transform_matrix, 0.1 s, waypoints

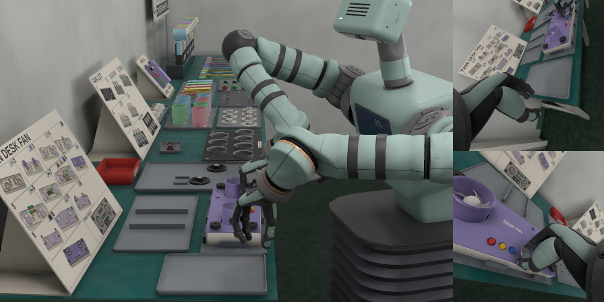R 405 -92 54, 2 -1 -100, 81 -58 2, 10, tips 12 22 104, 13 52 106, 5 36 62. L 507 319 137, 0 0 -100, -58 82 0, 31, tips 13 -18 104, 20 -61 106, 5 -62 105. Base. Camera 781 1331 618, -21 -93 -29, -98 22 -1
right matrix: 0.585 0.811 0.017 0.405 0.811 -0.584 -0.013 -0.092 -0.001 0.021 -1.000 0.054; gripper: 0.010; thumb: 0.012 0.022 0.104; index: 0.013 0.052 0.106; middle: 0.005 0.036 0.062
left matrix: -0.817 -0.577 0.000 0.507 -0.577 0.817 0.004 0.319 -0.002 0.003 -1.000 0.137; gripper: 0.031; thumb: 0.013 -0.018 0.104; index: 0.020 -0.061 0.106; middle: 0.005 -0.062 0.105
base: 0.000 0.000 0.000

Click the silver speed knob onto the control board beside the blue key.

right matrix: 0.584 0.811 0.016 0.404 0.812 -0.584 -0.013 -0.092 -0.001 0.021 -1.000 0.054; gripper: 0.000; thumb: 0.013 0.029 0.103; index: 0.014 0.048 0.104; middle: 0.005 0.036 0.059
left matrix: -0.819 -0.574 -0.001 0.507 -0.574 0.819 -0.005 0.320 0.004 -0.003 -1.000 0.138; gripper: 0.032; thumb: 0.013 -0.017 0.104; middle: 0.006 -0.062 0.105
